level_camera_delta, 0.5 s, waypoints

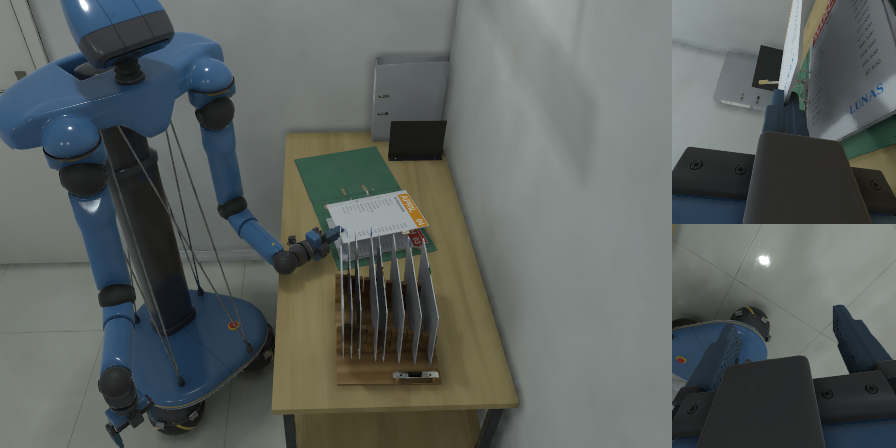R -522 1442 770, 0 100 0, -67 0 -74, 94. L 20 1292 1389, 75 0 66, 3 100 -4, 2. Base. Camera 2155, 1 67 74, 100 -1 0

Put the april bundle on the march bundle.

R500500500 L501526500490500497498 B500500500
